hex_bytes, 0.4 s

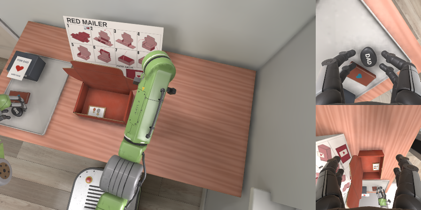R -50 748 270, -22 97 6, -20 1 -98, 126, tips 18 -75 147, 18 74 147, -18 74 147, -18 -74 147. L -667 947 262, 0 100 0, -87 0 -49, 60, tips 18 38 147, 18 -38 147, -18 -39 147, -18 37 147. Base. Camera 981, 1 96 29, 100 -1 0

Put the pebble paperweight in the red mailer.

8008008008008008000008008008008008008008008008008008008008007FC8C3800800800A388007B08008008478018008468008007B9801800800800
